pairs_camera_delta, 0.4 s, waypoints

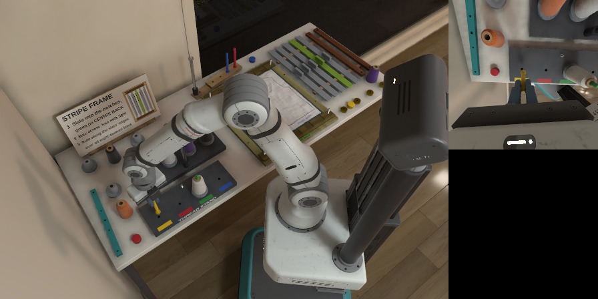R -225 163 1192, 4 57 82, 73 -58 37, 9. Base. Camera 1998, -4 -57 -82

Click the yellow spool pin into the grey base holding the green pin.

position x=-2 y=+6 z=+9 rotation rx=+0.0 ry=-0.2 rz=+0.1 grip=-9 | base forward=+0 left=+0 turn_left=+0.0
